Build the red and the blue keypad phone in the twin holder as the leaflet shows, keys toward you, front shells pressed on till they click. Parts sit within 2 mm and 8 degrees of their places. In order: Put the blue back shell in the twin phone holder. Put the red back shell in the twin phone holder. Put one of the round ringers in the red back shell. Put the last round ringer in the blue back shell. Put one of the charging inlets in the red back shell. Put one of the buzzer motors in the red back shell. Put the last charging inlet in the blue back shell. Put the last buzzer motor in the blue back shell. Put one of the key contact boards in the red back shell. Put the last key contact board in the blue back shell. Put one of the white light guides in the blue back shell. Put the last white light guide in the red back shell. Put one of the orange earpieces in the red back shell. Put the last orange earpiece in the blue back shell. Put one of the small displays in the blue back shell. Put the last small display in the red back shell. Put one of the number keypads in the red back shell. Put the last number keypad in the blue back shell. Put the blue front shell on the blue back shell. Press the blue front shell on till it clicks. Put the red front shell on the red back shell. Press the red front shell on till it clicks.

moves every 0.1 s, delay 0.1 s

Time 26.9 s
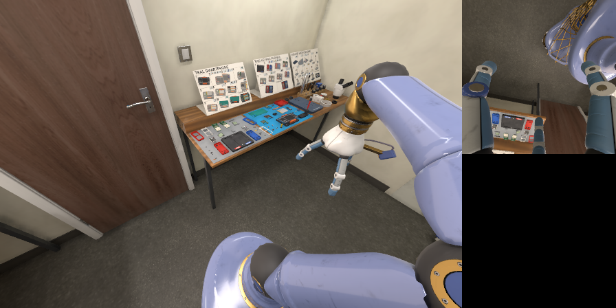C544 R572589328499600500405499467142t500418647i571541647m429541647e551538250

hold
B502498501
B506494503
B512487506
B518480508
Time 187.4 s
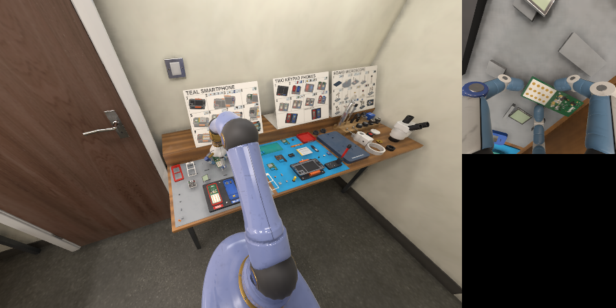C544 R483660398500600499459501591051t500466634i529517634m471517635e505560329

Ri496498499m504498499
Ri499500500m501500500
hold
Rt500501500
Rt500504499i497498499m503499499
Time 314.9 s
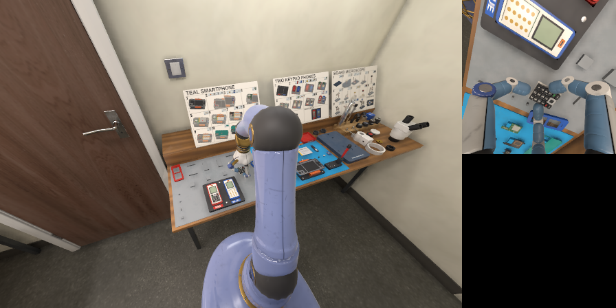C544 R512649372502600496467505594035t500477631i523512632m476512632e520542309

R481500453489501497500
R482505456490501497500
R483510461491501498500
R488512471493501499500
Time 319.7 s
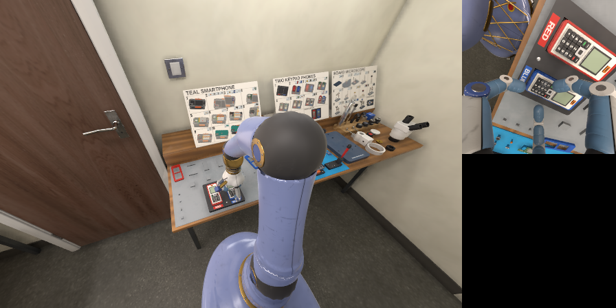C544 R502651347501600498468502595047t500468632i527516633m472515633e520535290

hold
hold
hold
R507494511500499500500t500496505i505503507m495503507
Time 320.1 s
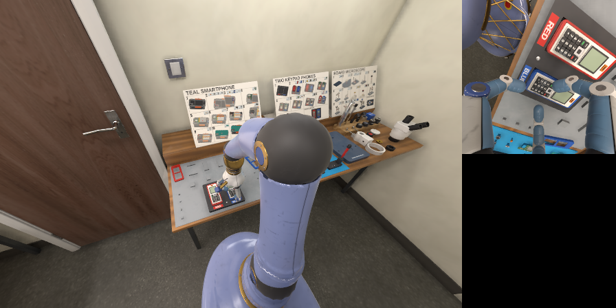C544 R502651347500600500468500595047t500468632i527516633m472515633e520535289

R515489524500497500500t500492509i507504509m493505509
R523490535500496500500t500494508
R527493543500495500500t500497504
R531496548500495500500t500499501m500500501
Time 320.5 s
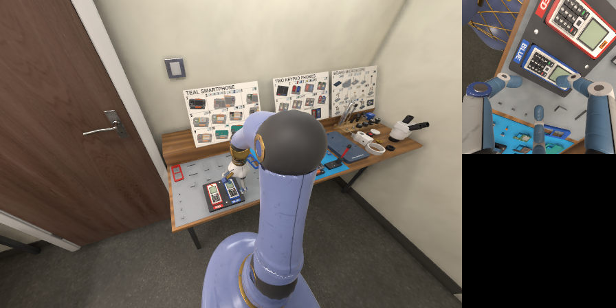C544 R509647358500600500464500593063t500461641i534520641m465520641e521536293

R531499549500495499500t500498501
R530500548501495499500t500500499
R530501548501494500500t500499500
R531503547501494500500
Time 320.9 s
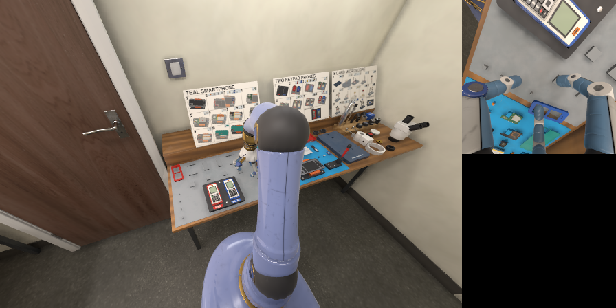C544 R520647376500600499458501591063t500461642i534520642m466520642e522541308

R530506546501495500500
R523507537501496499500
R516507526501497499500
R508504514
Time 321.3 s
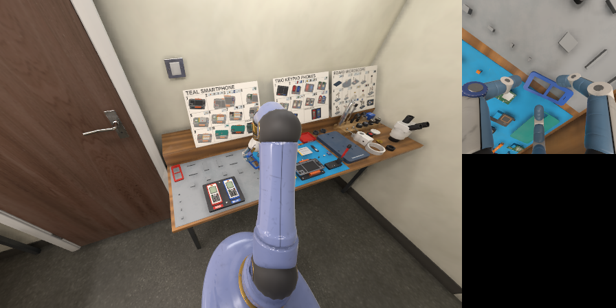C544 R532649396500600499450501587063t500460642i534520642m466520642e527550322

hold
R500500499
hold
R500502500
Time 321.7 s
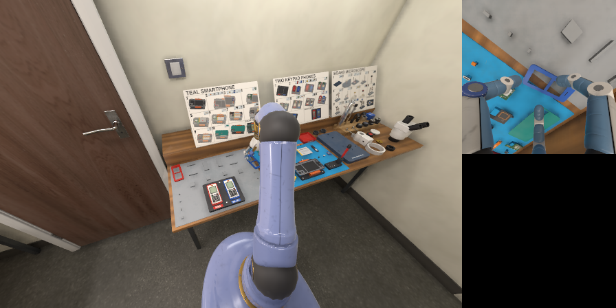C544 R534650398500600500450500586063t500460642i534520642m466520642e527553325

R500511500
R500521500500499500500
R500524500
R500520500
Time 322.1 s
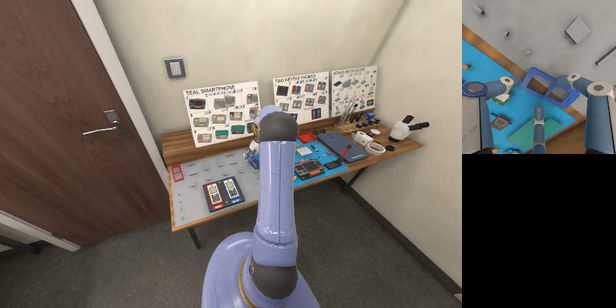C544 R534656398500600500449501586063t500460642i534520642m466520642e528554327

R500512499
hold
R500504499500500500500
Ri501501501m500500501
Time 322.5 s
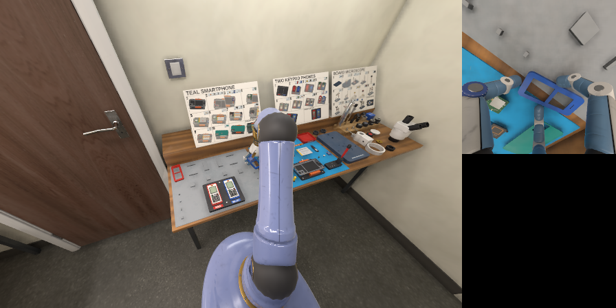C544 R534659399500600500449500586063t500460642i534520641m465520641e528556329

hold
Rt500502498i498499497m503499497
Rt500505496i499499500m502499500
Rt500504498i495497499m505497499
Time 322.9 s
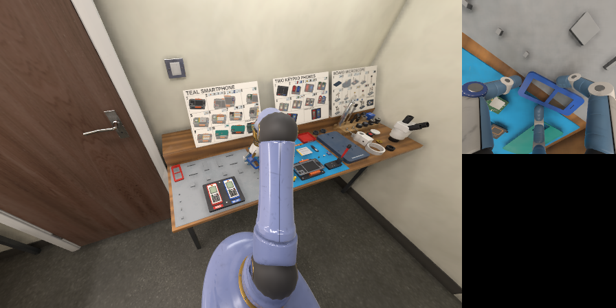C544 R534659399500600501449499586063t500461642i534520640m465520641e528555328

Rt500504499i494496499m506496499
Rt500503500
Rm505497499
Rt500502499
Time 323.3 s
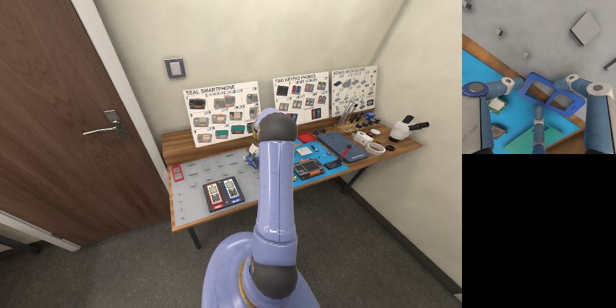C544 R534660398500600501449500586054t500465639i530517639m469517639e528556328

Rm504498499
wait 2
R500500500
R500496500
R500492500
R500488500t500502499i496498498m504498498
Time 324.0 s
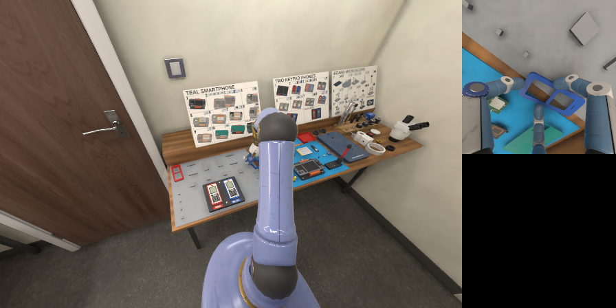C544 R534659398500600500449500586052t500466639i530516639m470516639e528555328

R500487500t500501499
R500490500m504499498
hold
hold
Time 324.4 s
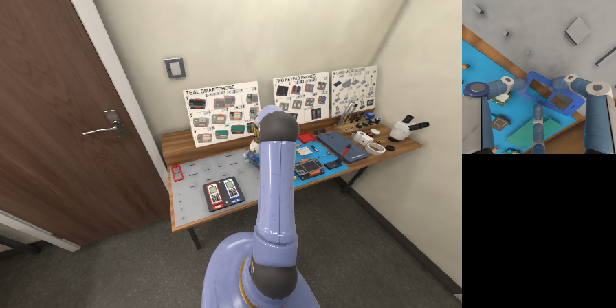C544 R534654398500600500449500586050t500468638i530515638m470516638e528554327

hold
R500491499
R498482496
R490480485500502500500
R482485474499503500500
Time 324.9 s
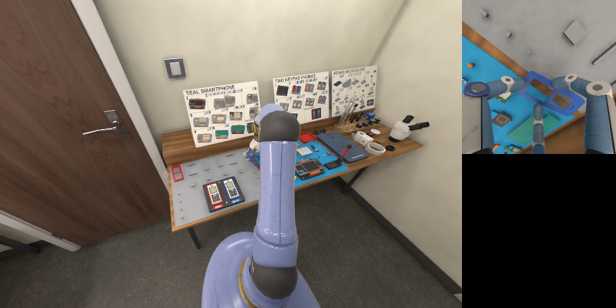C544 R534651398500600500449500586050t500468638i530515638m470516638e528552325

R477491466499504501500
R475496462499504501500
R474499462499505500500
R474499462499505500500
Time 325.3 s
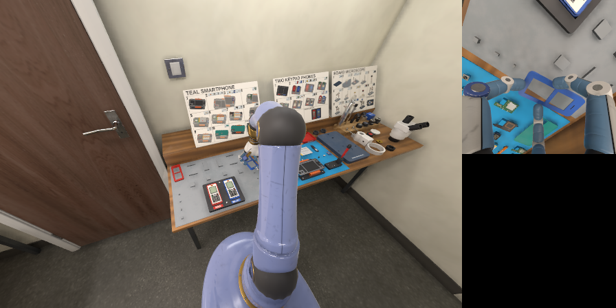C544 R525647384499600500454500589050t500468638i530515638m470516638e524544313

R474500461499504501500
R474500461499504501500
R474501462498505501500
R474503463498505500500
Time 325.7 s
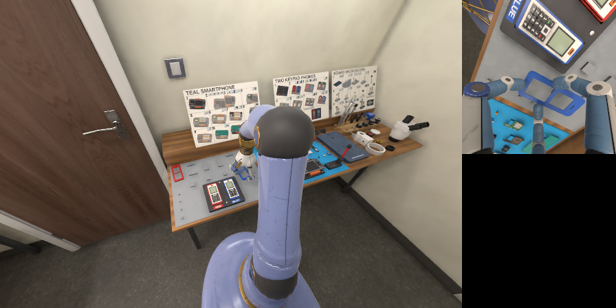C544 R514647368499600500460500591050t500468638i530515638m470516638e521538301

R476508466499504500500
R480512470499503501500
R486513479499502501500
R491510487
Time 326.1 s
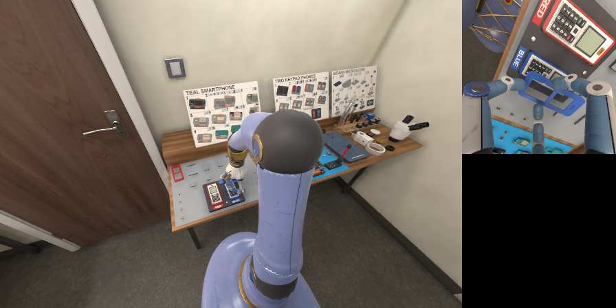C544 R505649355499600499465501594050t500468638i530515638m470515638e520536293

R495505494
hold
R500500499
hold
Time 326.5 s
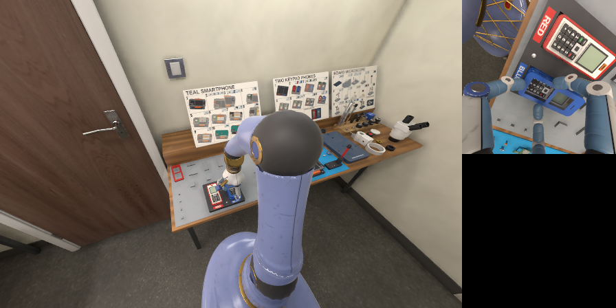C544 R501653350499600498466501594050t500468638i530515638m470515638e519536293

R501501500
R501505500
R500509500500501501500
R500507500
hold
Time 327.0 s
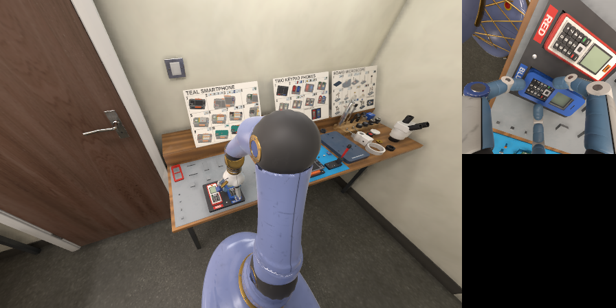C544 R502655350498600498466501594050t500468637i530515638m470516638e519536294

hold
Ri496500499m503500499
Rt500498501i499502501m500501501
Rt500495503i502504502m497503502
Ri504504503m496504503
Rt500496502i504504503m495504503
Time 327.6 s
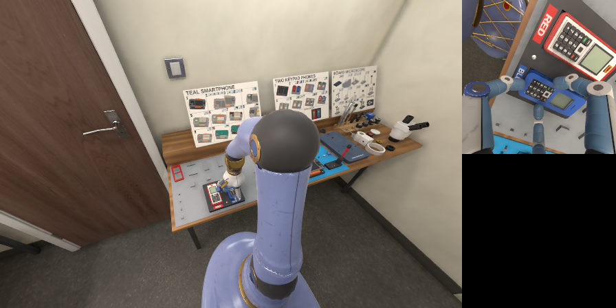C544 R502655349498600498467501594052t500466638i530516638m470517639e519536294

Rm497502501
Rm499500500
hold
R500497500500500499500t500499501
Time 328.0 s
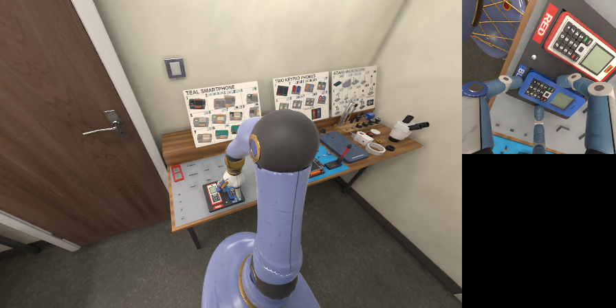C544 R502655349498600498467501594062t500462640i534520641m466520641e519536295

R500493500
R500489500501500499500i500500499
R500487500502500499500
R500489500502500499500
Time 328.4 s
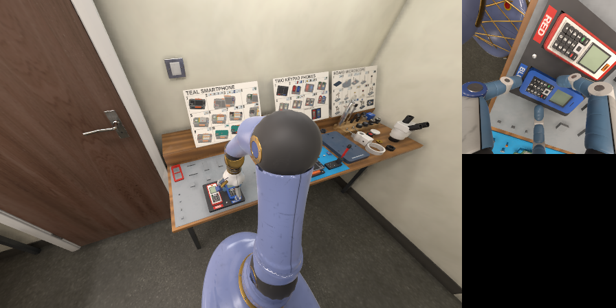C544 R502653349499600499467501594062t500461641i534520641m466519641e519536292

hold
hold
hold
hold
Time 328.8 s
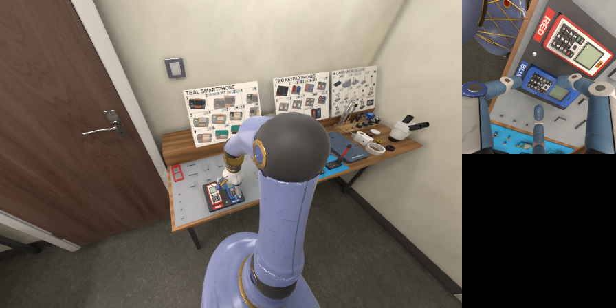C544 R502650350500600500467500594062t500461641i534520640m466519641e520535290

R499500501499500499500t500502498i497498497m503499497
R499500502498500499500t500506493i492495492m508496492
R499500502497500499500t500511492i489494493m511494493
R500499502497500499500i490494495m510494495
R499500502497500499500t500506497i498499498m502499498
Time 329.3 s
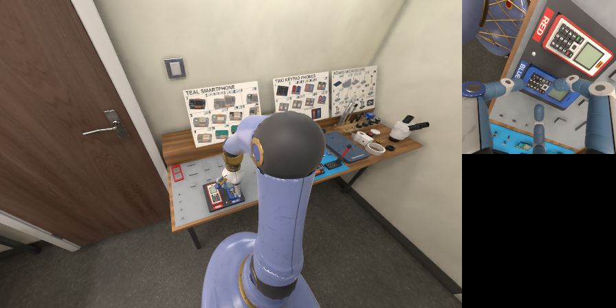C544 R501650350501600498467502594047t500468635i527516634m473516634e519535292

R499500502497500499500t500503499i497498499m503498499
R499500502498500499500t500503500i498499500
R500500502498500499500t500494503i497498499m503498499
R500500501497500499500t500500499i494496498m506496498
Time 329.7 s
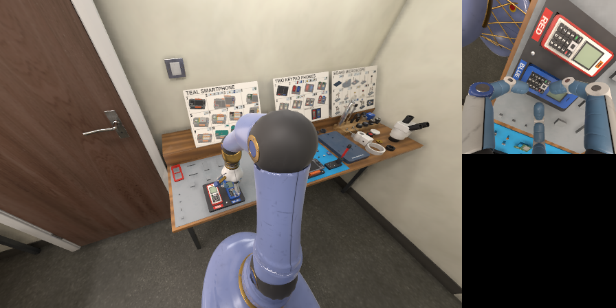C544 R501650351502600494467506594037t500474633i523513632m477513633e518536294

R499500502497500499500t500502499i499500500m501499500
R499500502497500499500t500507497i498499499m502499499
R499500502t500503500i502501501m498502501
R500501502498500500500i502501501
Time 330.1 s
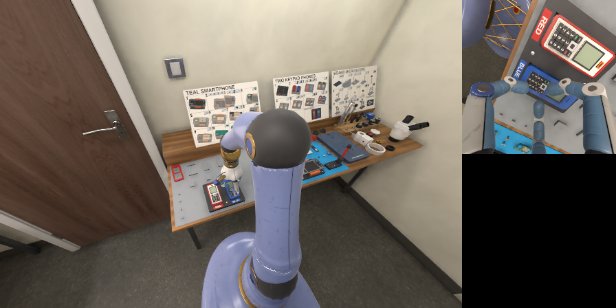C544 R501650351504599490467511594030t500475632i519511631m481511632e517537297

R500501502497500499500m498501501
R499502502497500499500
R499503502497500499500
R500506501
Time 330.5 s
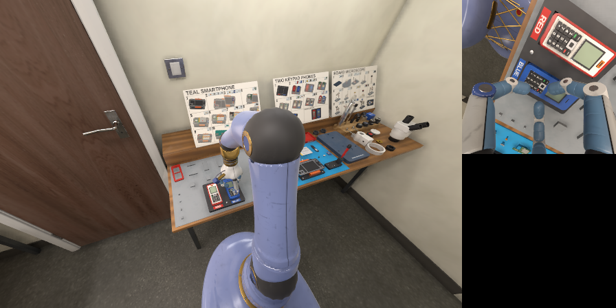C544 R501651352505599486467515593031t500476633i520512632m480512632e517538300

R500508502499500500500
R499509501
R500508500
R500506499
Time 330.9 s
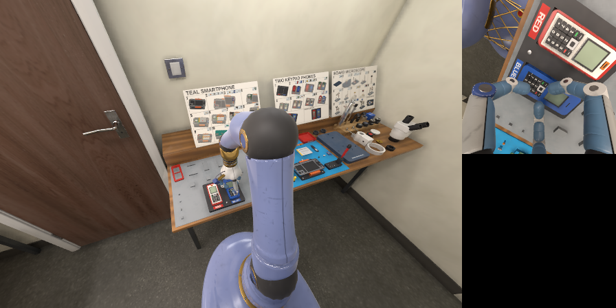C544 R500654353505599484467517593031t500476633i521512632m480512632e516540303

R500505500
R500505500
R500504500
hold
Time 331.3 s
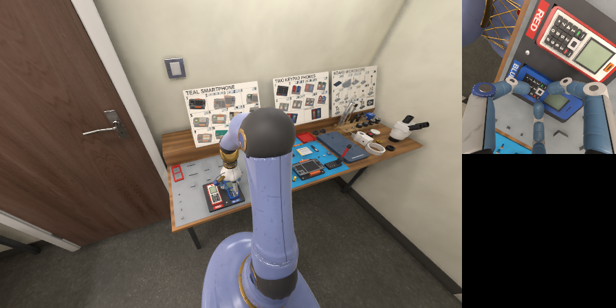C544 R500656353505599484467517593031t500476633i521511632m479511632e515540304

Ri500501502
Rm500502502
Ri500502502
R500504499
R500506499i501502503m499503503
R500508499i501503503
R501511499
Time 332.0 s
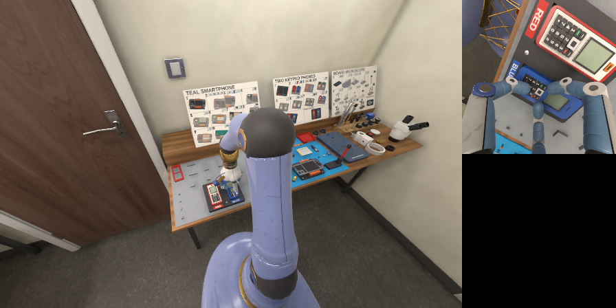C544 R500656353505599485467516593031t500476633i520511631m479511631e515540305

R501512499m499504503
R501512499498500499500i501504504
Ri501505505m499505505
Rm499506505
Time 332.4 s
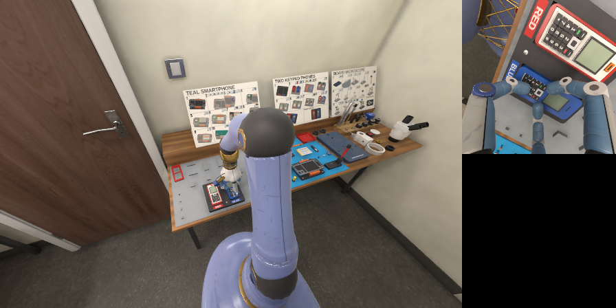C543 R500657353505599485467515593030t500476633i521510630m480510630e515540305

Ri501506506m499507506
Ri501507506
Ri501507507m498508507
R500510498i501508507
R500503498499500499500m498509507
R501496499500500500500
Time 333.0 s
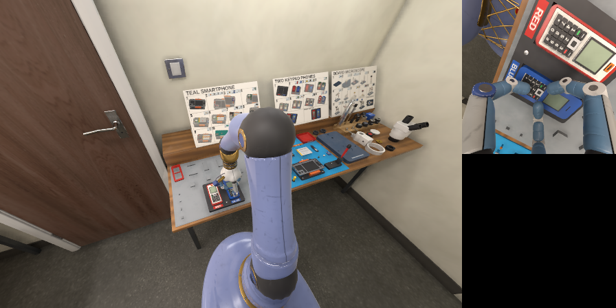C543 R500656353505599486467515593031t500476633i520511632m479511632e515540305

R501493500502500501500i502507505
R500493500505500502500
R500494499506500502500i500497498m499499499
R500495499507500502500i499495496m501495496
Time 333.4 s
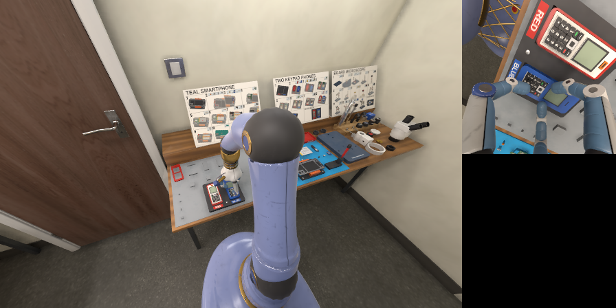C544 R500653353503600491467509594038t500476633i522518637m478518638e517538300

R500496499506500502500i499495496m501494496
R500496499506500502500i500497497m501496497
hold
hold
